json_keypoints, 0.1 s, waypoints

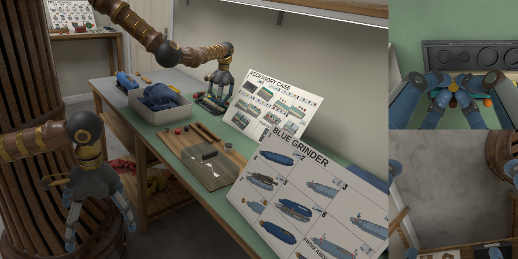R 503 -303 57, 0 0 -100, 0 100 0, 195, tips 0 -110 179, 109 0 179, 0 109 179, -109 0 179. L 606 643 61, 0 0 -100, -99 -15 0, 16, tips 0 19 179, 18 1 180, 0 -17 179, -17 0 179. Base. Camera 903 -734 663, -26 83 -50, 94 34 7
{"right": {"points": [503.1, -303.0, 176.8, 502.8, -410.6, 56.7, 502.8, -195.2, 56.9], "thumb": [0.0, -109.6, 178.9], "index": [109.4, 0.0, 179.0], "middle": [0.0, 109.4, 179.0], "ring": [-109.4, 0.0, 179.0]}, "left": {"points": [606.0, 643.3, 181.2, 588.2, 640.7, 61.2, 623.9, 646.0, 61.2], "thumb": [0.0, 18.8, 178.8], "index": [18.1, 1.1, 179.7], "middle": [-0.1, -16.8, 179.5], "ring": [-17.4, 0.3, 179.2]}, "base": [0.0, 0.0, 0.000]}

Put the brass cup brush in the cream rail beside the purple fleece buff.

{"right": {"points": [503.0, -303.1, 176.7, 502.9, -410.7, 56.6, 502.9, -195.3, 56.9]}, "left": {"points": [606.0, 643.3, 180.9, 586.8, 640.6, 60.9, 625.3, 646.3, 60.9], "thumb": [0.0, 20.4, 177.9], "index": [19.8, 1.0, 178.8], "middle": [-0.1, -18.5, 178.6], "ring": [-19.1, 0.3, 178.3]}, "base": [-0.2, 0.2, -0.001]}
